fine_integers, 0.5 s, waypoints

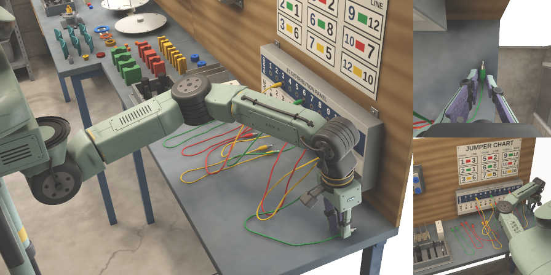R 746 -360 30, 14 -1 -99, -9 -100 -1, 18. Base. Camera 177 -955 829, 34 75 -56, 88 -46 -9
74573,-35966,3012,31310,-1389,2173,1790,0,0,0

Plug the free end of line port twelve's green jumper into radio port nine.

74490,-36026,1867,31303,-1402,2185,1786,7,-2,1
